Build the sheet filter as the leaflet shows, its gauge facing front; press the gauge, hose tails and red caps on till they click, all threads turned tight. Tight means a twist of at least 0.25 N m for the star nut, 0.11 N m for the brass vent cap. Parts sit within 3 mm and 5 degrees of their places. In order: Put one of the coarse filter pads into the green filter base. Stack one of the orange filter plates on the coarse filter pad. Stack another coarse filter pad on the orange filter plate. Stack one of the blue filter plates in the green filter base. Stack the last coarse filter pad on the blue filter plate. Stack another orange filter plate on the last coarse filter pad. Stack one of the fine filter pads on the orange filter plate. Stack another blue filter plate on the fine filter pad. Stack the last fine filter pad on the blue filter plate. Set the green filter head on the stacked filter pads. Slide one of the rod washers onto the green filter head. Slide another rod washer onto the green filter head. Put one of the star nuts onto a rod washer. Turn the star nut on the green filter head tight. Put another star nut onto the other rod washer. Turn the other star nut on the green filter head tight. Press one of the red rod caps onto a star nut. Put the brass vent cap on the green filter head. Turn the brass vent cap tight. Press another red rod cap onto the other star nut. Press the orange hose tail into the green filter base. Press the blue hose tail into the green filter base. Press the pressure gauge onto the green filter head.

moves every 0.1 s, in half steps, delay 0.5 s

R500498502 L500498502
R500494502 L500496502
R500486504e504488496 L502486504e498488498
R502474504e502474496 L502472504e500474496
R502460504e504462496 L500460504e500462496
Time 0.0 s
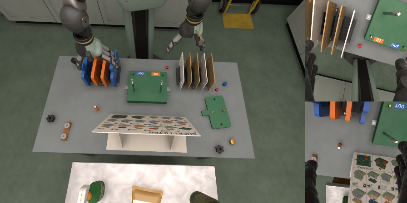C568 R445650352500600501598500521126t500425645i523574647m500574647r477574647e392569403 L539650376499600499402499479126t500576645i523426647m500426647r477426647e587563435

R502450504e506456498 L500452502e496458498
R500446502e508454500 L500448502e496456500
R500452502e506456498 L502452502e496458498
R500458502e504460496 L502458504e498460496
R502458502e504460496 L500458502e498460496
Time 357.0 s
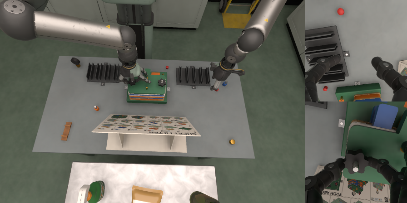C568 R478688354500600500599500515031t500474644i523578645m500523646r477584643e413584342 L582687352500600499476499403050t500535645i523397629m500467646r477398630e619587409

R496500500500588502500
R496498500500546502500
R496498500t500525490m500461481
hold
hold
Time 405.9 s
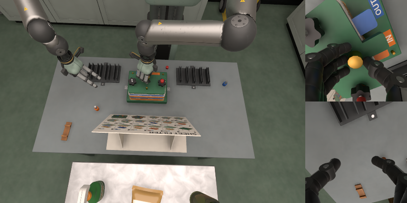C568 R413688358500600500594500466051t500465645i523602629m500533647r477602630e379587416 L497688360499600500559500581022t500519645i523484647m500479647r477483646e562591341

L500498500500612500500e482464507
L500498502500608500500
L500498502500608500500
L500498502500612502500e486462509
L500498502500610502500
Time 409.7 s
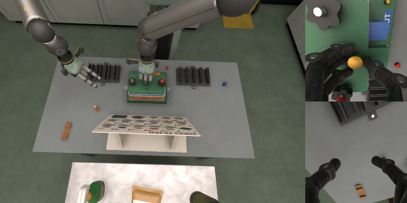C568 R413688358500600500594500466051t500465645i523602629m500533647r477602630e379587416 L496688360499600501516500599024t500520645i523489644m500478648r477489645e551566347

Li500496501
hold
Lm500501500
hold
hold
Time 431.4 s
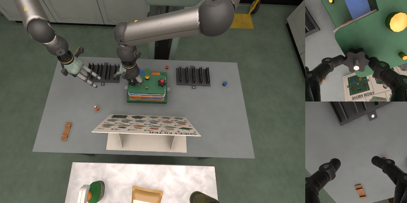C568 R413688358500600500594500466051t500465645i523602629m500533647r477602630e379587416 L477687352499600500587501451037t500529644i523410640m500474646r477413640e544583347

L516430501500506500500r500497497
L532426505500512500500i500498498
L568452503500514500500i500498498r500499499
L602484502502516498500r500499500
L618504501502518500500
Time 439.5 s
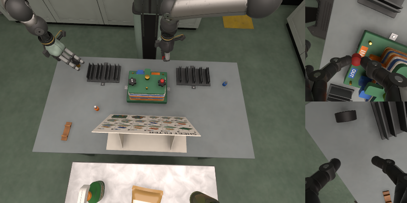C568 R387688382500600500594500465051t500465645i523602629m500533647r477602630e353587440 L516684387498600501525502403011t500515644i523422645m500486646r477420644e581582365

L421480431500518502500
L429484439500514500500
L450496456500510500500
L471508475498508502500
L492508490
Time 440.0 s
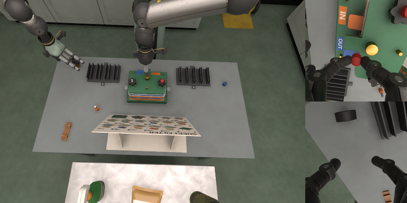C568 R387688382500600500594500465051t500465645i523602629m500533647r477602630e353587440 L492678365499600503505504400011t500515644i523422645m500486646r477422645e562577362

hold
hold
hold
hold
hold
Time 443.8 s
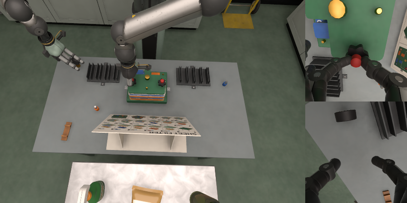C568 R387688382500600500594500465051t500465645i523602629m500533647r477602630e353587440 L478683352500600505494505400011t500516644i523422645m500486647r477422645e543579363

Lt500508500i500484491m500492500r500486492
Lt500505501i500483490m500495500r500484491
R508500494500496500500t500503500m500497500r500501499 L502490502i500484490m500498500r500485490
R521506477500488500500t500507500m500493500 L502468502i500490492r500488491
R534514457500478500500t500510500m500490500 L516452501500496500500i500493494
R548520438500470500500t500512500m500489500 L546452500500494500500r500495495
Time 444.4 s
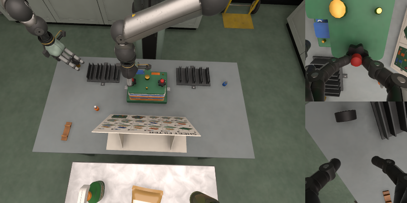C568 R387688382500600500594500465051t500465645i523602629m500533647r477602630e353587440 L477682352500600505494505400019t500519644i523421644m500482646r477421645e543579363

R559522426500464502500t500507498i500499501m500490497r500500499 L578466497498492500500i500497498
R565524419500458502500t500501500i500500499m500499500r500501499 L606488498498490500500e594482498
R567526415500458500500t500502500m500499500r500502498 L620504497500490500500
R565526417498458500500t500505499i500500499m500493499r500503498e560502397 L620512499500490500500
R565528415498458500500t500516495i500499501m500477491r500499500e568506399 L620514499498490500500
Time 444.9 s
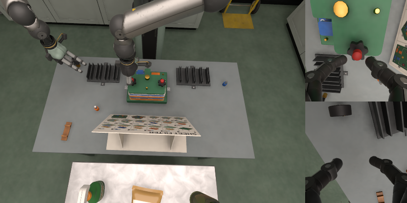C568 R391690377501600500597500474040t500470645i523602629m500528647r477601630e355586432 L478677352500600505495505400029t500525645i523400631m500477646r477400632e545576363

R563528415498458500500t500501500i500504497m500500501r500503498e574512407 L620514499498490500500
R561526419500460498500t500498501e577514417 L620514499500492500500
R559524422500460500500 L622514499500490500500
R553520432498464500500i500503497 L622516499500490500500
R544514446498472500500 L622516501498490498500e590508548
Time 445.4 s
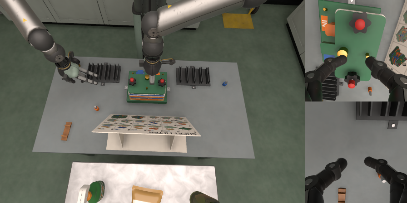C568 R408697355500600501599500511026t500477645i523599632m500520646r477600632e368585403 L505674351499600504504504400029t500525645i523397629m500477646r477398629e571572364

R529510467498482500500m500501500 L618520505498490498500e580506551
R511504486i500503497 L615524511498492500500e580510559
L615530517498490500500
R498498504 L611534525498490498500
L607540530500490498500e567540569
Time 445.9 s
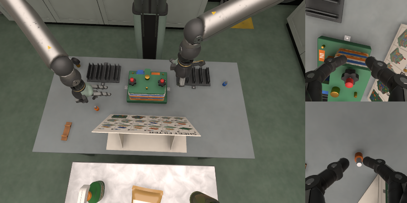C568 R424705333500600501588499547022t500479644i523601631m500519647r477602629e388589382 L538678351499600503513503401029t500525645i523397629m500477646r477398629e601574374

L605544534500490498500e561544574
L608546536498490498500e557544580
L601544534498492500500
L604544536498492500500
L597542534498490498500
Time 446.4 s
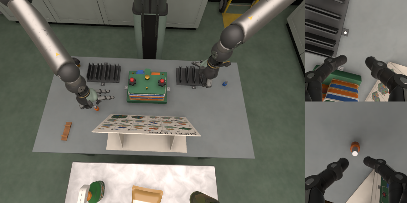C568 R428707329500600501584500554024t500479645i523600632m500520647r477602629e394590378 L570686354499600501522501402029t500525645i523397629m500477646r477398629e623578392

L587538530498492498500
L569528523498494500500
L545518518
L518508509500498498500
hold
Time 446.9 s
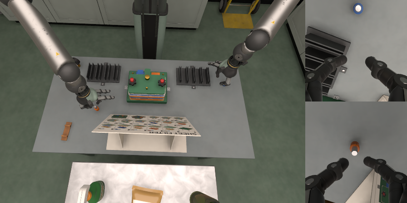C568 R428707329500600501584500554024t500479645i523600632m500520647r477602629e394590378 L599699363499600500530500405029t500525645i523397629m500477646r477398629e637588414

L498496500
hold
R498504502
R496518502
R494530502
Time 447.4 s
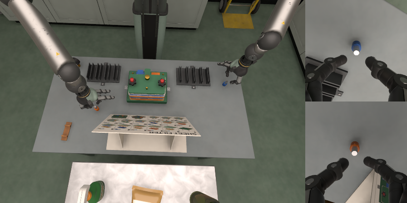C568 R428707329500600501584500554024t500479645i523600632m500520647r477602629e394590378 L616706369500600499535499406029t500525645i523397629m500477646r477398629e641590424

R496532502
R498530502
R498528504500500500500
R498518502
R498508502
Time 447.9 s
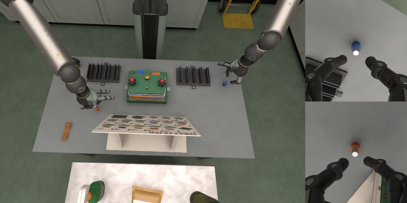C568 R428709329500600501584500554024t500479645i523600632m500520647r477602629e394591378 L616706369500600499535499406029t500525645i523397629m500477646r477398629e641590424

R498502502
hold
hold
Rt500502501i500503497m500496500
Rt500504501m500495500
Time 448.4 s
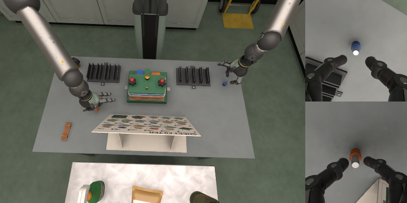C568 R428717329500600501584499554024t500479645i523600632m500520647r477602629e396596377 L616706369501600499535499406029t500525645i523397629m500477646r477398629e641590424

Rt500504500m500495500
Rt500506500i500503497m500495500
Rt500506500m500495500
Ri500503497m500495500
Rt500505500m500494500
Rt500505498m500493497
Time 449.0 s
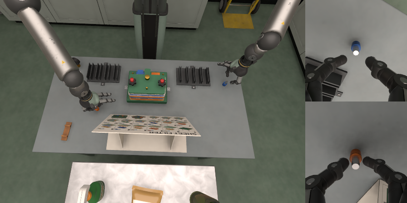C568 R427717329500600501584499554020t500480645i523600632m500518647r477602629e396597377 L616706369500600499535499406029t500525645i523397629m500477646r477398629e641590424

Rt500516492i500501499m500476487r500496504
Rt500526485i500498502m500462474r500494505
Rt500529483i500495504m500458469
Ri500494504m500457468r500494505
Ri500494504r500494505
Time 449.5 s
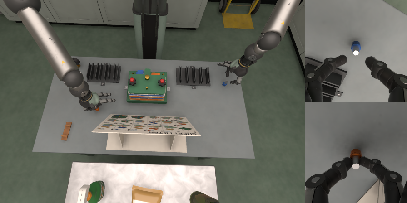C568 R427717329500600501584500554009t500486646i523599632m500512648r477602629e396597377 L616706369500600499535499406029t500525645i523397629m500477646r477398629e641590424

Rt500526485i500494504r500493505
Ri500493504
R500488504 L498504502t500497500m500503500
R500470506500498500500i500494503m500456467r500495503 L496518502t500495499i500501501m500508498r500500501
R503450518500492500500i500494503r500494503 L496528502t500499500i500500499m500501500r500499500
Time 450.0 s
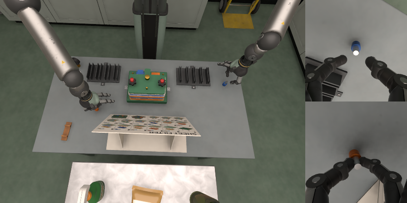C568 R427717329500600501584500554004t500489643i523593637m500511647r477596635e396597377 L616706369500600499535499406029t500525645i523397629m500477646r477398629e641590424

R510436542502482498500i500494503r500494503e473450515 L498530502t500497499i500500499m500504499r500500501
R516426559502474498500i500494503r500495502 L498528504t500500501m500498501e493510484
R521420571502470498500r500495502 L498526504i500496497e496514490
R529420577502466498500r500495502 L498520504i500496496
R541420574502462498500
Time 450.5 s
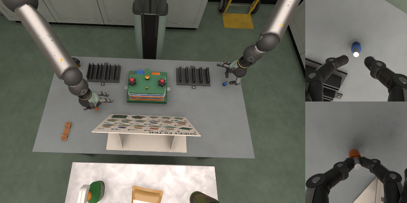C568 R428713329500600501583500555004t500489643i523584642m500511647r477588640e395595378 L615709369501600500535499406023t500522645i523398630m500481646r477397629e641591423

R553432568502462500500 Li500499499
R573440563504462500500 L500500502t500500499
R588456552504462500500e543466470 L500500502
R600468544504462500500
R606476538504466500500
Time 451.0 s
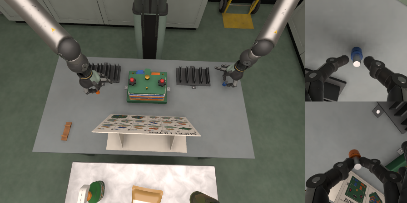C568 R434692347501600502566498575004t500489643i523578645m500511647r477579644e385580384 L615716369501600499535499406023t500522645i523398630m500480646r477398630e639593419

R607482534504466498500
R609482534502466498500
R605482534502468500500e598490460
R605482534502466500500e603488466
R607482532502466498500e603490474
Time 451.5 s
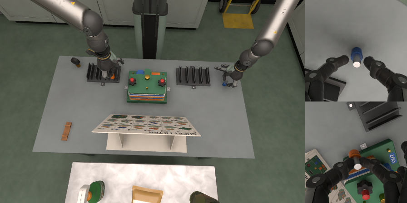C568 R456679361500600504535496594004t500489643i523578645m500511647r477578645e392571380 L616716369501600499535499406023t500522645i523397629m500480646r477398630e639594419

R609484534502466498500t500525486m500456466e607492482
R605486532502466498500e608494490
R605494532502464498500
R601512532502458498500
R585542527502456500500
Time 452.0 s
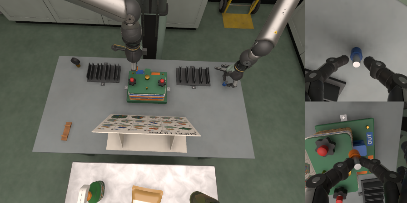C568 R486675370499600506503494600004t500489643i523578645m500511647r477578645e418568369 L616716369501600499535499406024t500522645i523397629m500480646r477398630e639593419

R555576518502458500500
R526596511502462498500
R506598504500468498500
R496582502500476498500
R496560502500484500500
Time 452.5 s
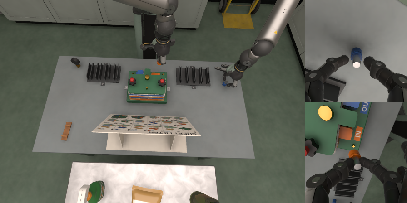C568 R515675379497600508467492594004t500489643i523578645m500511647r477578645e448568367 L616716369501600499535499406024t500522645i523397629m500480646r477398630e639593419

R496536502
R498514502 L500498502
hold
hold
hold
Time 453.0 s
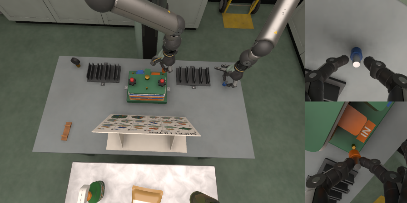C568 R520699381495599509441490580004t500489643i523578645m500511647r477578645e463582368 L615716369501600499535499406024t500522645i523397629m500480646r477398630e639593419

Rt500524487m500456465
L496498502
L494496502
hold
hold
